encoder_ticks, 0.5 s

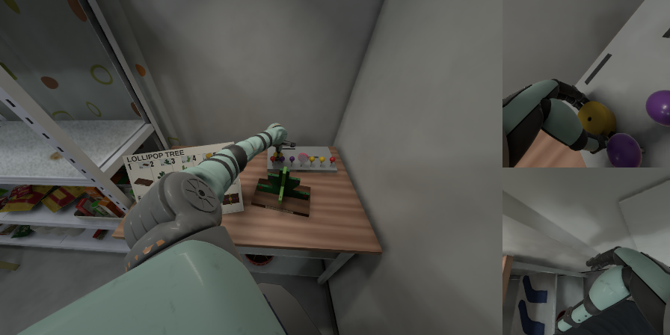R joints -56 35 -8 133 63 -24 78, 167 -224 56, 44 86 -28, 55 -50 -67, 81, tips 13 -10 103, 18 89 104, 3 90 105. L joints 42 50 -22 40 55 -63 57, 558 586 48, -6 -6 -100, -68 -72 9, 52, tips 13 -7 104, 18 -70 105, 3 -72 105. Torso joints 305. Base. Head 56 42. Camera 71 70 638, 37 61 -70, 83 -56 -5
1406,2441,1957,3565,2765,1777,2937,81,13,-10,103,18,89,104,3,90,105,2531,2619,1793,2499,2671,1328,2692,52,13,-7,104,18,-70,105,3,-72,105,305,0,0,2048,2684,2527

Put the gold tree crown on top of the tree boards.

1406,2441,1957,3565,2765,1776,2937,81,13,-10,103,18,89,104,3,90,105,2535,2612,1791,2481,2665,1344,2682,33,14,-18,104,18,-63,105,3,-67,105,305,0,0,2048,2684,2527
